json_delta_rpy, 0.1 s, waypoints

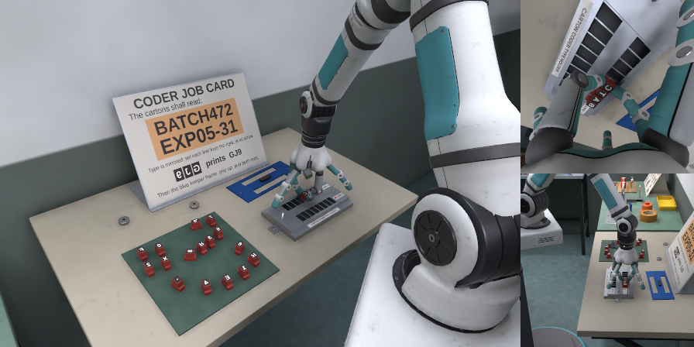R 368 -352 37, -2 1 -100, 76 -65 -3, 84, tips 0 -18 147, 112 -36 129, 9 13 148, -69 95 129, -112 -36 129. Camera 174 427 604, 33 -77 -55, -90 -43 6

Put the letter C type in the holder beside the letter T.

{"arm": {"position": {"x": -0.2, "y": 0.2, "z": -0.6}, "rotation": {"roll": 0.0, "pitch": 0.1, "yaw": 0.0}, "thumb": {"thumb_x": 0.0, "thumb_y": 0.1, "thumb_z": -0.6}, "index": {"index_x": 0.2, "index_y": 0.0, "index_z": -0.2}, "middle": {"middle_x": 0.0, "middle_y": -3.0, "middle_z": 0.0}, "ring": {"ring_x": -0.1, "ring_y": 0.2, "ring_z": -0.2}, "little": {"little_x": -0.2, "little_y": -0.1, "little_z": -0.2}}}
